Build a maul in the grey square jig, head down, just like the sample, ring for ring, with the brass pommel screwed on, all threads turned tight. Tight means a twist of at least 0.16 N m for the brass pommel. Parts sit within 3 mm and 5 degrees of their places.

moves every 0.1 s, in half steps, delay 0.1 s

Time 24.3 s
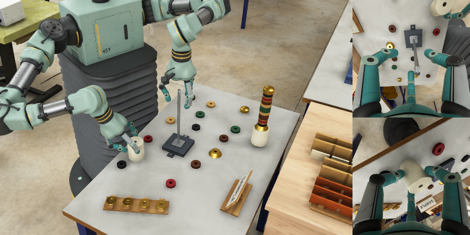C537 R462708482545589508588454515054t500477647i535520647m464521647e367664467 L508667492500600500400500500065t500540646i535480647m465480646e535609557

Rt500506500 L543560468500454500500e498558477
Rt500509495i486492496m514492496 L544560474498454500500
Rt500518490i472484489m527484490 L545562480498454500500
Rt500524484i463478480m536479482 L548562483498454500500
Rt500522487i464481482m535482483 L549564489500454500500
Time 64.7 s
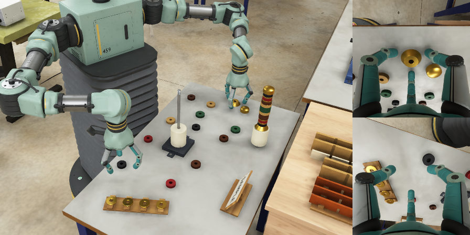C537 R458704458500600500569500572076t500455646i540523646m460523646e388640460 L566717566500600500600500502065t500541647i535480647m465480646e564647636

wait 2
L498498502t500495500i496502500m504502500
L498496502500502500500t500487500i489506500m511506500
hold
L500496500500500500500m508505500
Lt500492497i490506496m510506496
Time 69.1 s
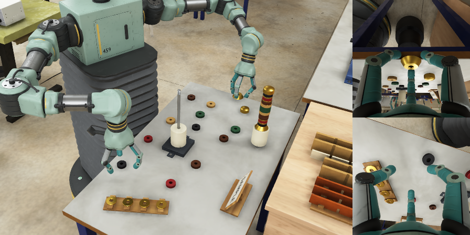C537 R458704458500600500569500572076t500455646i540523646m460523646e388640460 L573719582481593467598519498047t500530647i528484647m472484646e555643662

Lt500498499i498501499m503501499
Lt500496498i495503498m507504498
Lt500494498i492504497m511506497
Lt500494498
Lt500493498i492504498m509506497
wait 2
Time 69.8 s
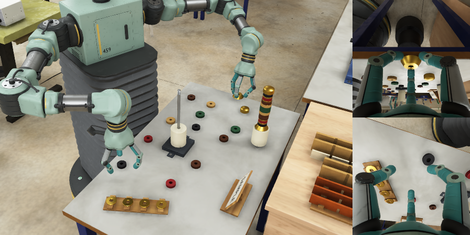C537 R458704458500600500569500572076t500455646i540523646m460523646e388640460 L573719582481593467598519499040t500527646i524487646m474485646e555643662

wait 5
L495482495
L490466488
L480450476
L470442464
L454430444
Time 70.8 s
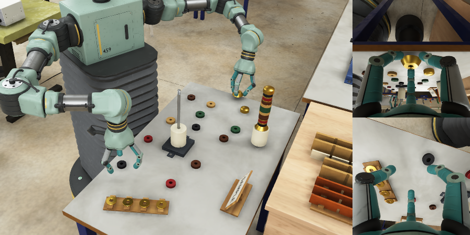C537 R458704458500600500569500572076t500455646i540523646m460523646e388640460 L570713579482593467598519499040t500527646i524487646m474485646e556642662

L441420429500502500500
L431414417
L426414412
L424414410e532492421
L424414410
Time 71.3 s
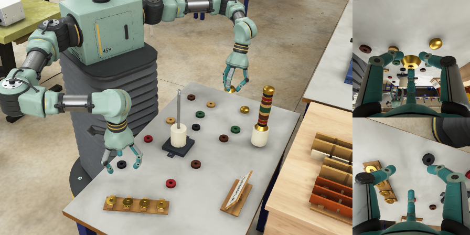C537 R458704458500600500569500572076t500455646i540523646m460523646e388640460 L557696561481593467598519498040t500527646i524487646m474485646e560642651

L424414410
L424416410
L422416409
L422416409500502500500
L422416409
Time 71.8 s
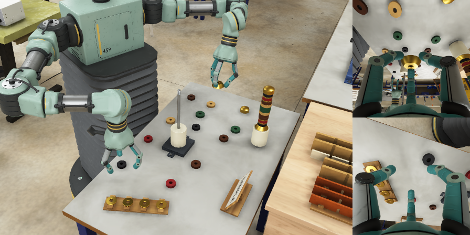C537 R458704458500600500569500572076t500455646i540523646m460523646e388640460 L541679542481593468598519498040t500527646i524487646m474485646e566638628

L422418409i492503497m508507497
L422418409
L422420409e484446375
L422420409e475442377
L422420409498502500500e467442379
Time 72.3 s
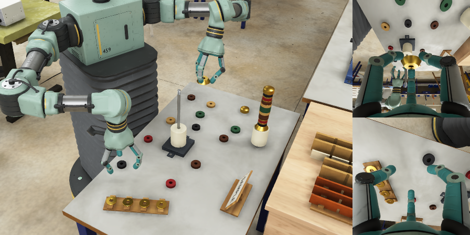C537 R458704458500600500569500572076t500455646i540523646m460523646e387640460 L525662522481593468598519498040t500527646i523487646m474486646e564628602

L420422409
L422424409
L427434414
L437444426t500494498i494504497m509506497
L453466448
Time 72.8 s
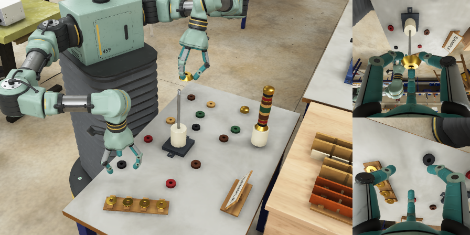C537 R458704458500600500569500572076t500455646i540523646m460523646e387640460 L509647503481593468598519497040t500527646i523487646m474486646e554616578

L472484468
L486496487
hold
L500498502
L500498502
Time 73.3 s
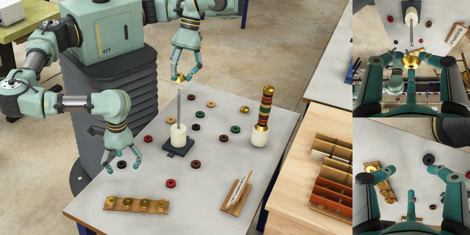C537 R458704458500600500569500572076t500455646i540523646m460523646e387640460 L505646498481593467598519497040t500527646i524487645m474486646e551615573

hold
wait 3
L501498506
hold
hold
hold
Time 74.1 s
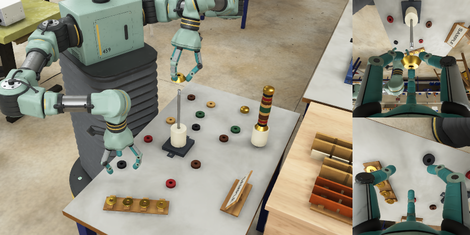C537 R458704458500600500569500572076t500455646i540523646m460523646e387640460 L505646498481593467598519497040t500527646i524487645m474486646e551615574

hold
L501502504
L501510504498500502500
L501522504
L501530504496500501500
L501534504496500501500
L501532504
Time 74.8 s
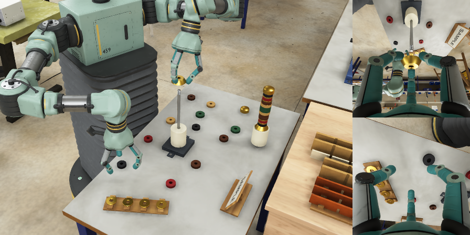C537 R458704458500600500569500572076t500455646i540523646m460523646e387640460 L505650498480592466598519496040t500527646i524487645m474486646e553619575

L501520504498500502500
hold
hold
hold
Li494504498
hold
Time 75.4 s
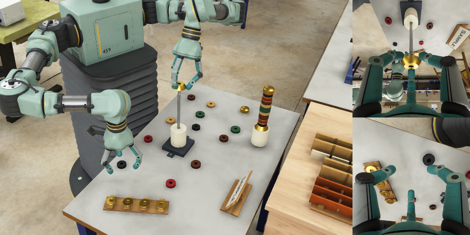C537 R458704458500600500569500572076t500455646i540523646m460523646e387640460 L506654499480591465598520496040t500527646i524487645m474486646e554622575

hold
L499500504
L499504504
L499508504
L500508502
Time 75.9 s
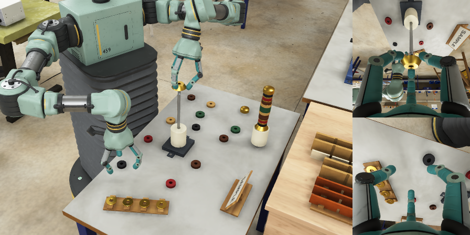C537 R458704458500600500569500572076t500455646i540523646m460523646e387640460 L506655499480591465598520496040t500527646i524487645m474485646e554622575

L500510502
L500510502
L499512504
L499512504
L499510504
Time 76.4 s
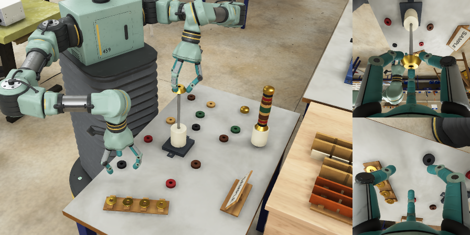C537 R458704458500600500569500572076t500455646i540523646m460523646e387640460 L506658499480591465598520496040t500527646i524487645m474485646e554624575

hold
hold
hold
L500506502
L500516502502500498500
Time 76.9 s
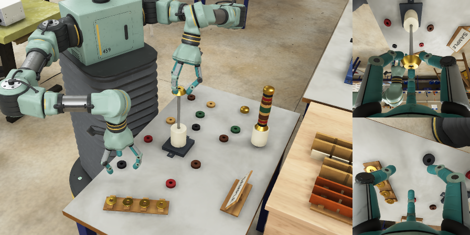C537 R458704458500600500569500572076t500455646i540523646m460523646e387640460 L506659499480591465598520496040t500527646i524487645m474485646e554625576

L500534502
L500548502505500497500
L500560502505500497500
L499564504507500497500
L497560504507500497500
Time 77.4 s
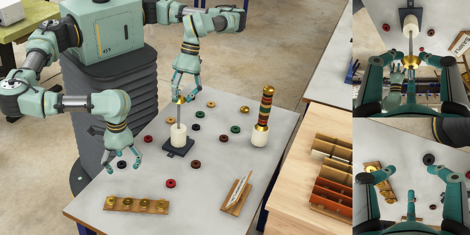C537 R458704458500600500569500572076t500455646i540523646m460523646e387640460 L506670499481593468598518497040t500527646i524487645m474485646e554631574

L500550502505500497500
L500532502
hold
L499500504
hold
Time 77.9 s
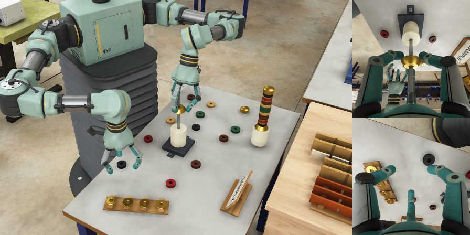C537 R458704458500600500569500572076t500455646i540523646m460523646e387640460 L506677498483594470598517497040t500527646i524487645m474485646e554634574

hold
L500498502500502500500t500495499i496503499m507505498
L500494502t500498499i498501499m502502499
L500484502t500501500i501500500m499500500
L499472504500498500500t500502500i502499500m498499500
L495464507502498498500t500503500i503498500m497498500
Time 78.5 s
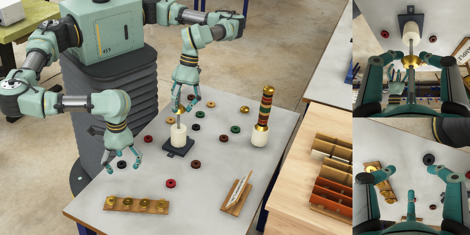C537 R458704458500600500569500572076t500455646i540523646m460523646e387640460 L506676498483594471598517496043t500529646i525487646m473485646e554633574

L489466514507498495500t500507500i506496500m494496500
L477474524511498494500t500511500i509494500m492495500
L467486534516498491500i508494501
L455510544521498488500t500506500
L450536549525498485500
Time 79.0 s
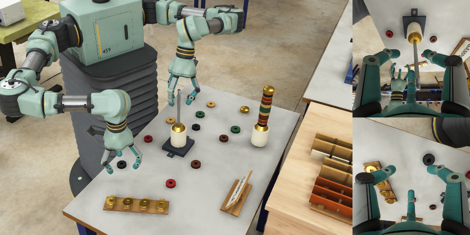C537 R458704458500600500569500572076t500455646i540523646m460523646e387640460 L502671503487596477599513499063t500540646i534481646m466480646e551626570

L447562551530498483500m499499500
L452572548530498483500i501499500
L459564541525498487500
L469548533520498490500
L482526521
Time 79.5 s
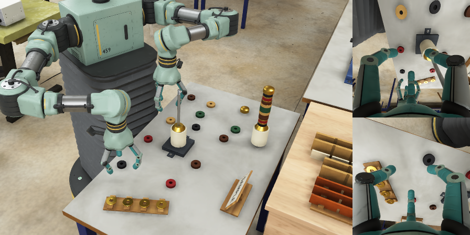C537 R458704457500600500569500572076t500455646i540523646m460523646e387640460 L492684512498600496600502502066t500541646i536479647m464479646e545628561

hold
hold
L499498504
hold
B500500501
B500500511
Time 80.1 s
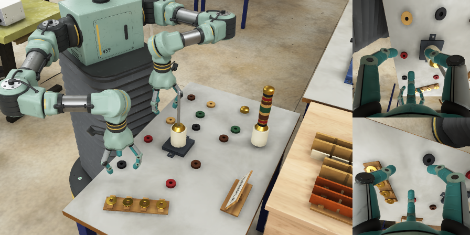C537 R458704458500600500569500572076t500455646i540523646m460523646e388640460 L490686514500600500600500503067t500541646i536479647m464479646e544628560

B500500528
B500500545
B500500554
B500500553
B500500543
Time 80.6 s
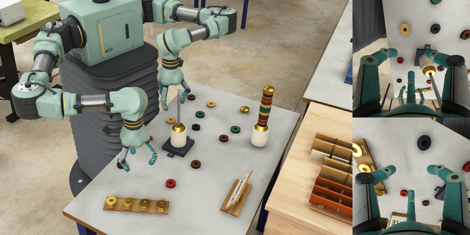C537 R476704463500600500559500581076t500455646i540523646m460523646e408640456 L501686524500600500599500516067t500541646i536479647m464479646e548628578

B500500525
hold
hold
hold
hold
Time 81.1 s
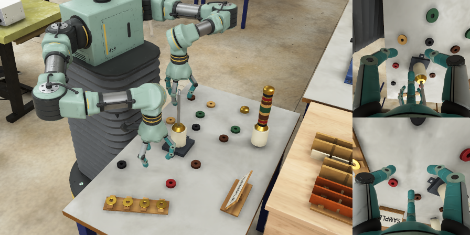C537 R484704466500600500554500584076t500455646i540523646m460523646e414640455 L504686528500600500598500522067t500541646i536479647m464479646e548628583

hold
R489494492500510500500t500505500i496497500m504498500 L508504502t500495500i496503500m504502500
R476492475500524500500t500504500i497498500m503499500 L515512499
R456492446500546500500t500508499i490494499m510494499 L529532496500502500500i496502500m504502500
R437496424500562500500t500503500i498499500m502499500 L542550492500504500500i497502500m503502500
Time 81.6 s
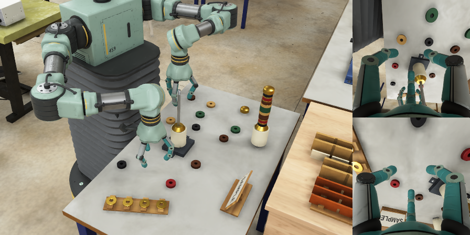C537 R481703464500600500560499580069t500458646i537521646m463522646e410640455 L506688528500600500598500522059t500537646i533481647m467481646e548630584

R424500410500574500500t500504500i496498500m504498500 L556572487500504500500t500494499i492504498m507504498
R419506403500580502500t500503500i495497500m505497500 L564586484498504500500t500499500i498501500m502501500
R418508400500582502500t500515496i481489494m519489494 L562590486498504500500i500499500m500500501
R417512402500584502500t500503500i496498500m504498500 L557588489498504500500i503498501
R422518407498580502500t500512497i486492495m514492495 L538572493500504500500
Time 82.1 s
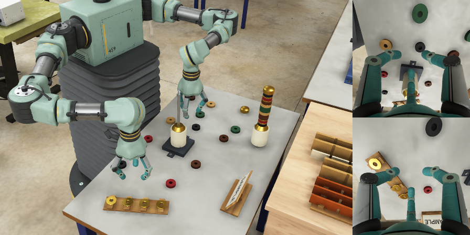C537 R465705444500600501593500536042t500469645i524514644m476514644e394642454 L518704524500600500598500519053t500535646i529483646m470483647e550640587

R431526417498572500500t500494502i509505503m491505503 L523554496m499500500
R450530441498554500500 L508530500
R470530468498534500500i510506503
R488522489498518502500
hold
